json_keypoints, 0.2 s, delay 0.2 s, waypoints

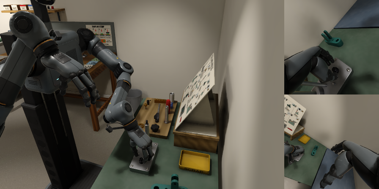R 466 -317 450, 0 0 -100, 100 0 0, 96, tips 17 -13 122, 29 106 123, 6 107 125, -18 107 121. L 573 -137 62, 0 0 -100, -97 26 0, 34, tips 17 -22 124, 26 -72 124, 6 -72 125, -13 -40 67. Base. Camera 866 -736 742, -36 80 -48, 92 39 -4
{"right": {"points": [466.0, -317.4, 569.9, 408.0, -317.4, 449.9, 524.0, -317.4, 449.9], "thumb": [16.8, -12.7, 121.9], "index": [29.1, 106.0, 123.5], "middle": [5.6, 107.0, 124.6], "ring": [-18.0, 106.8, 121.1]}, "left": {"points": [573.5, -137.8, 181.8, 547.2, -130.3, 61.9, 599.2, -144.3, 61.7], "thumb": [16.6, -21.7, 123.5], "index": [25.8, -72.1, 124.4], "middle": [5.6, -72.2, 124.7], "ring": [-13.1, -39.9, 66.7]}, "base": [0.0, 0.0, 0.000]}

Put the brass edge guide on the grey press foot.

{"right": {"points": [465.9, -316.7, 570.0, 407.9, -316.7, 450.0, 523.9, -316.7, 449.9]}, "left": {"points": [572.5, -138.7, 187.9, 546.6, -130.0, 68.1, 598.3, -144.2, 67.8], "thumb": [16.8, -21.7, 123.5], "index": [25.9, -71.5, 124.4], "middle": [5.6, -72.2, 124.6], "ring": [-13.3, -39.8, 66.0]}, "base": [0.0, 0.0, -0.001]}
